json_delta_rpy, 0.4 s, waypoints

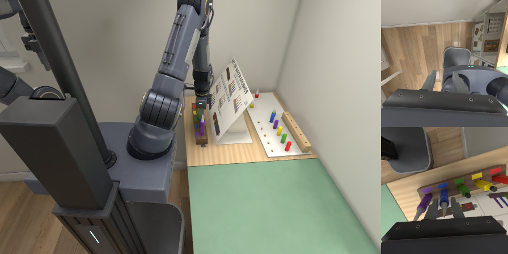R 365 -320 118, 0 0 -100, 100 -4 0, 31. L 236 235 422, 0 0 -100, 0 -100 0, 40. Base. Camera -495 -352 806, 74 8 -67, 9 -100 -2

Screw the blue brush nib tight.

{"right": {"position": {"x": 0.6, "y": -0.1, "z": 0.0}, "rotation": {"roll": 0.1, "pitch": 0.1, "yaw": 21.1}, "grip": 0.14}, "left": {"position": {"x": 0.0, "y": -0.1, "z": 0.0}}, "base": {"forward": 0.1, "left": 0.0, "turn_left": 0.0}}
